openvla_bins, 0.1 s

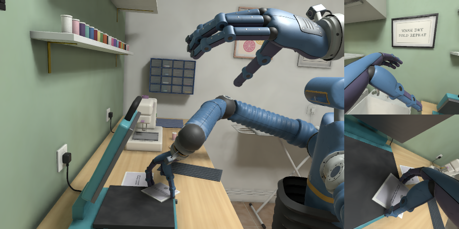R -37 261 898, -7 98 21, -73 -19 66, 91, tips 15 -11 143, 24 94 142, 7 96 142, -9 32 68. L 79 -84 425, -75 39 53, 65 34 67, 116, tips 15 27 139, 23 -111 142, 6 -111 142, -11 -111 137. Camera 508, 6 -98 -20

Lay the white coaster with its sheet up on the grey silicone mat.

128 126 128 128 128 128 199 128 128 127 128 128 128 128 130 128 128 128 128 128 128 128 128 128 128 255 128 128 128 128 128 128 128 128 128 128 128 128
